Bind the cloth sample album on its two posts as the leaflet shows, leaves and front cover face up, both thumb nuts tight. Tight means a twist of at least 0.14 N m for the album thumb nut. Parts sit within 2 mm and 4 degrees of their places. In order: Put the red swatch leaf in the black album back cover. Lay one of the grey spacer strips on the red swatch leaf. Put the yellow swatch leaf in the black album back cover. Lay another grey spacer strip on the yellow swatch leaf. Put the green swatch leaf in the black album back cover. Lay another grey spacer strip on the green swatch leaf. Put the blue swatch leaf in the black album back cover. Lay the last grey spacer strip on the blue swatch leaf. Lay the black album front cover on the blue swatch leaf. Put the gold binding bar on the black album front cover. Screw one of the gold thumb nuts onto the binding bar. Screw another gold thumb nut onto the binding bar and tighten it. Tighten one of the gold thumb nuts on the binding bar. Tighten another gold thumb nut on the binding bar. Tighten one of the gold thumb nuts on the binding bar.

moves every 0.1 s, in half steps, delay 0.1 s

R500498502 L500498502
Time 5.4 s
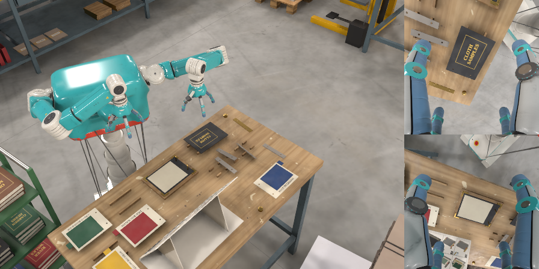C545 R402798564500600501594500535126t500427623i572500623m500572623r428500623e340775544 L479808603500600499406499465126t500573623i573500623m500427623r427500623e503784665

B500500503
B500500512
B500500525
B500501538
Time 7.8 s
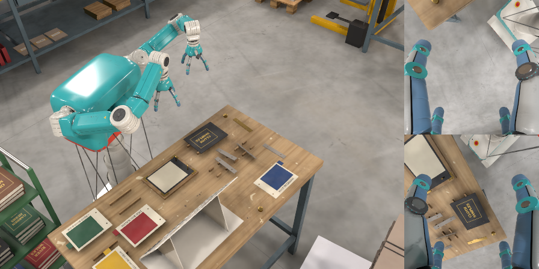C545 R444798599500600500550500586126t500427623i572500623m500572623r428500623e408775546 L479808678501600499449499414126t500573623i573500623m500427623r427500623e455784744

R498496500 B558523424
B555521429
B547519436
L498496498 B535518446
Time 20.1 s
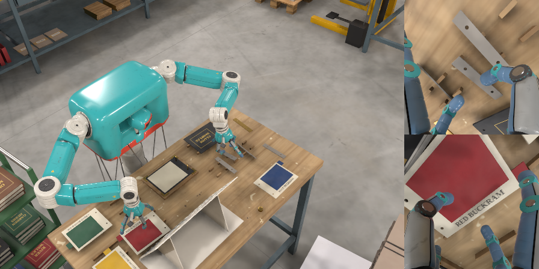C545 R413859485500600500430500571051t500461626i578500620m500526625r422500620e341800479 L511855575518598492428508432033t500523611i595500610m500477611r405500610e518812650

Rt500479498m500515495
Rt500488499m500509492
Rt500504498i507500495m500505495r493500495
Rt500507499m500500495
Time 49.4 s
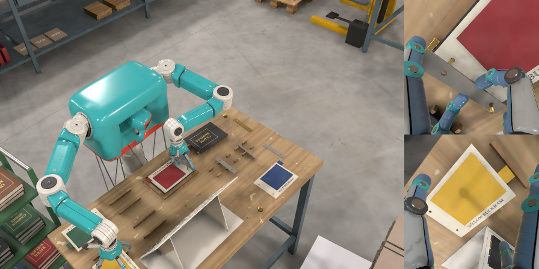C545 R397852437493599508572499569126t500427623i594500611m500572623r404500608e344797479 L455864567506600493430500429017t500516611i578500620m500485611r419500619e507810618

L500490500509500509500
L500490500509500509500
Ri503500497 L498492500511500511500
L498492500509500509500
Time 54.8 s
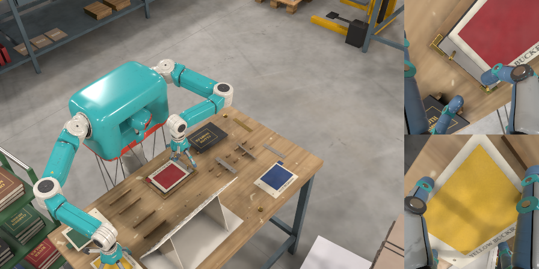C545 R396861437498600501572500569124t500431624i586500617m500568624r415500617e339801479 L455855567500600500429500429036t500525611i595500609m500475611r407500611e507805618

R498492500 Lr497500497
Rr505500503 Lr498500498
hold
R498496504500498500500 L500496502m500501500r496500497
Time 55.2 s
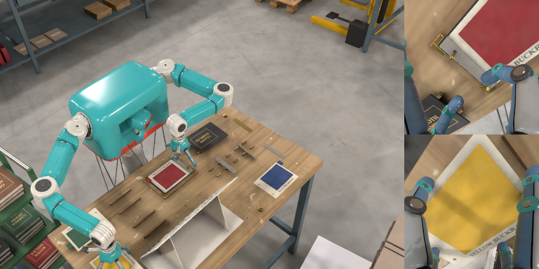C545 R396860437500600500572500569124t500431624i586500617m500568624r418500618e338800479 L455855567500600500429500429036t500525611i596500609m500475611r408500612e507805618

R496490518500490500500 L516498501t500497499i499500501m500504498r497500497
R491482539498478500500r506500503e468478505 L538498501500502500500t500499500i501500500m500501500r496500496
R486472569498460500500 L572500500t500498499i499500501m500503499r497500497
R480462598500446500500 L602500498t500500501i501500500m500499501r498500498
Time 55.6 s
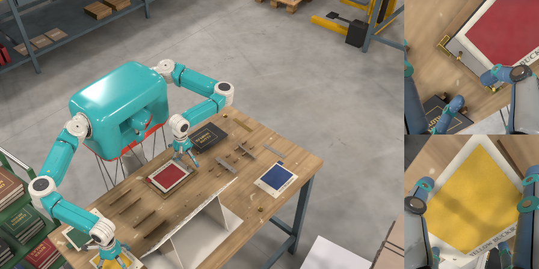C545 R395859441500600500566500575124t500431624i586500617m500568624r418500619e334798480 L460855566500600500429500430032t500523611i596500609m500477610r408500612e509805620

R480458616500436500500 L620500496498502500500
R480456622500434500500 L626500498r498500498
R488458623500438500500 L626500498500502500500r498500498
R498464623500444502500 L620500496500502500500i501500499
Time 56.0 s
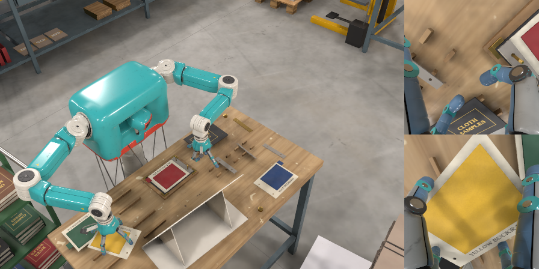C545 R391851464500600499528501596124t500431624i586500617m500568624r419500619e322791484 L484856565500600500428500431032t500523612i596500609m500477611r409500613e514804632

R518472621502454502500 L600500496
R536480617502462500500 L576500498498502498500r496500497
R557494610502468500500e568514476 L542498499
R573504602500470500500 L516496501
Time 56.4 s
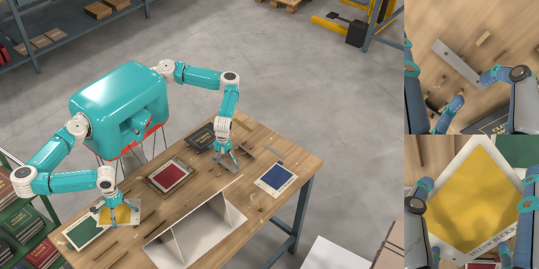C545 R395845490500600500492500600124t500431624i586500617m500568624r419500619e323789483 L506857564500600500427500432033t500523612i595500610m500477611r410500614e516804637

R581510602500466500500 L504496500500500500500r497500497
R581512602502462500500 Lr497500497
R577508604502460498500 Lr497500497
R573504608500460498500 L496496502
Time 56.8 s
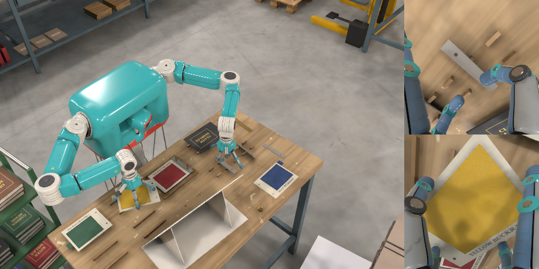C545 R412848512500600500467500595123t500431624i586500617m500568624r419500619e347796479 L509857564500600500427500432033t500523612i595500610m500477611r407500611e516803637

R571502608500464500500
R573502608500470500500
R573504606500474498500e625504552
R571506601500474498500
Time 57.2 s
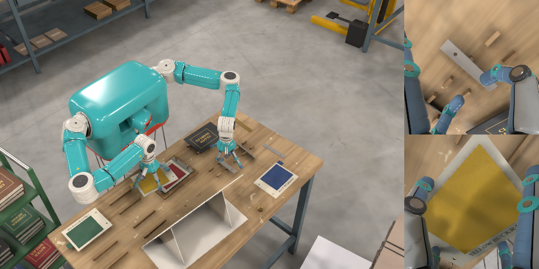C545 R428849534500600500443500582123t500431624i586500617m500568624r419500619e376800484 L508857564500600500427500432033t500523612i595500610m500477611r407500611e516803637

R555516580502478500500
R539524557502484500500
R519522531500490498500
R505516512500496498500
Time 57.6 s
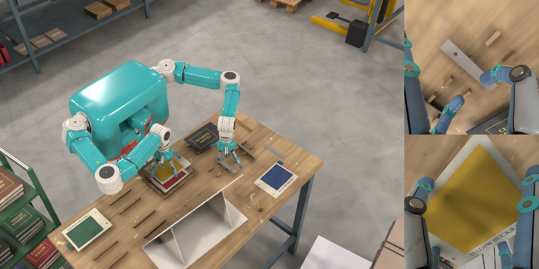C545 R440853551500600501431499572123t500431624i586500617m500568624r419500619e395802495 L508857564500600500427500432033t500523612i595500610m500477611r407500611e516803637

R500508502
hold
hold
hold
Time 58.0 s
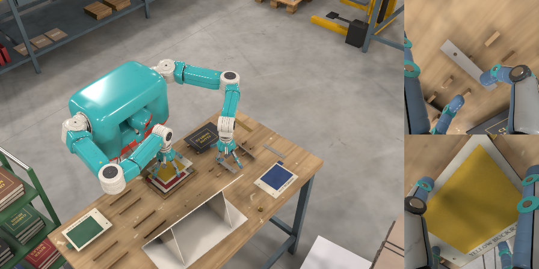C545 R441856553501600500430500571123t500431624i586500617m500568624r419500619e396804496 L508857564500600500427500432033t500523612i595500610m500477611r407500611e516803637

R496504500
R496512500
R498514500
R498510502502500500500
R498506502
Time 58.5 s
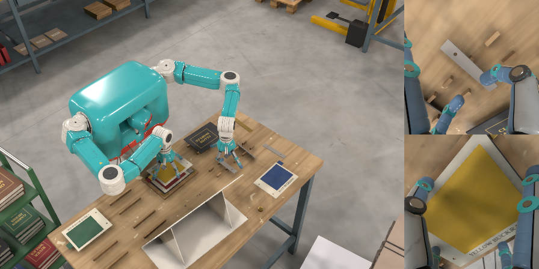C545 R441858553501600501430500571123t500431624i586500617m500568624r419500619e396805496 L508857564500600500427500432033t500523612i595500610m500477611r407500611e516803637

R498506500
R498508500
R498510500
R498510502
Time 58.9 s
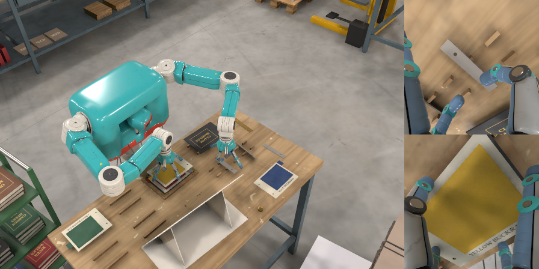C545 R441860553501600501430499571123t500431624i586500617m500568624r419500619e395807496 L508857564500600500427500432033t500523612i595500610m500477611r407500611e516803637

R498510502
hold
hold
hold
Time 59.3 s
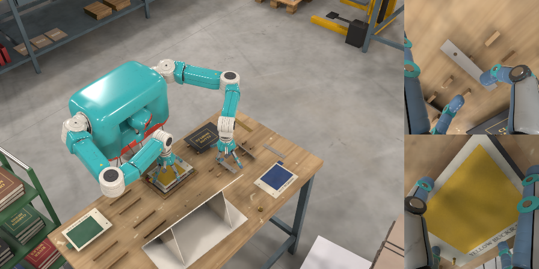C545 R441863553500600502430499571123t500431624i586500617m500568624r419500619e395808496 L508857564500600500427500432033t500523612i595500610m500477611r407500611e516803637

R500502500t500523503m500465503 L498516504
R500510500t500518503m500472504 L497538506
R498516502t500515503m500477504 L494552504
R498518502t500510502i499500501m500484503r504500502 L496552502
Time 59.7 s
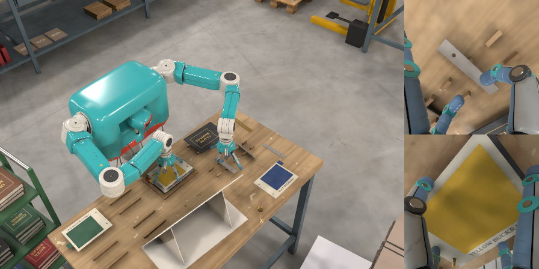C545 R441864553501600501430499571124t500431624i586500617m500568624r419500619e395809496 L508861565500600500427500432033t500523612i595500610m500477611r407500611e516805638

R498512500t500504501i499500500m500495502r501500501 L498542502
R498504500t500499500i499500500m500501500r499500500 L498528502t500495500m500504500
Rt500498500i501500500m500501500r501500500 L498514502m500505500
Ri500500501r501500500 L500506502t500495500m500505500
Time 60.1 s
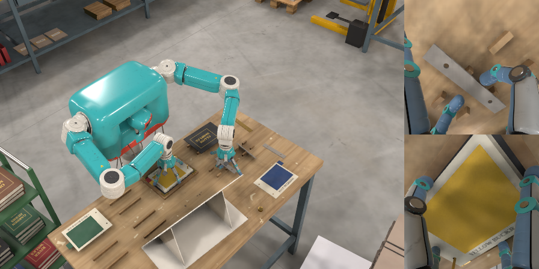C545 R441867553501600501430499571126t500430623i585500617m500570624r419500619e395811496 L508871565500600500427500432031t500522612i595500610m500477611r407500611e515810638

R498492502i501500499 Lt500496500m500505500
R498484502i501500499 Lt500496500m500505500
R500460500498500500500i501500499 Lt500496500m500505500
R506438500i507500495m500501500r493500496 L498496500t500500499i501500499m500502499
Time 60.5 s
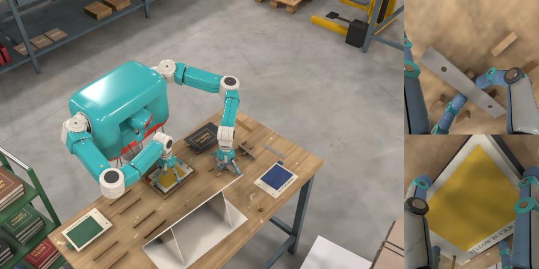C545 R441866553501600501430499571126t500428623i584500618m500571624r420500619e395810496 L508872565500600500427500432020t500516612i595500610m500483612r407500611e515811638

R520428498498498500500t500499500i507500495r491500494 Lt500498497i499500500m500505496r499500499
R528432498i511500492m500502500r490500494 Lt500497496i497500503m500507495r502500501
R522454498r492500495 Li495500504m500506496r504500503
R510476499i505500496r494500496 Lt500496498i495500504m500506497r504500503
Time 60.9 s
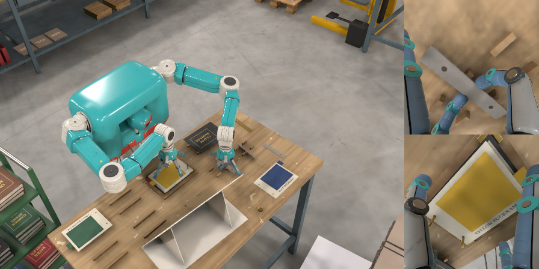C545 R445853552501600500429500571126t500427623i588500615m500572624r412500614e398802497 L508872565500600500427500432018t500516611i593500612m500484611r408500612e515811638

Ri503500497r495500496 L498490502r502500502
Ri503500497 L498480502i496500503r501500501
L498462502
Ri502500498 L498446500
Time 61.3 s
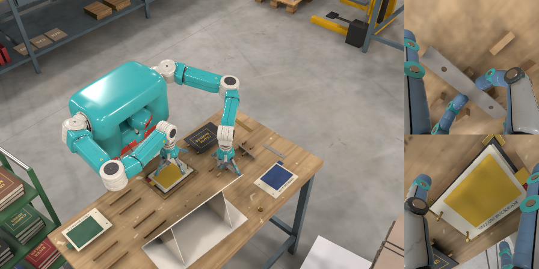C545 R446850552500600500429500571126t500427623i592500612m500573624r405500609e398800498 L508870565500600500427500432018t500516611i587500616m500484611r414500617e516809638

L498450500
Ri502500498 L498464502502500500500
R500498502
L500492500
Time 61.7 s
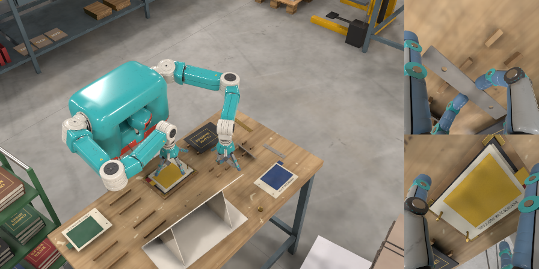C545 R446850552500600500429500571126t500427623i590500614m500573624r404500609e398800498 L508861565500600500427500432018t500516611i586500617m500484611r414500617e516805638

Ri504500497
hold
R496498500 L494496502
R483498489i503500497 L480494504
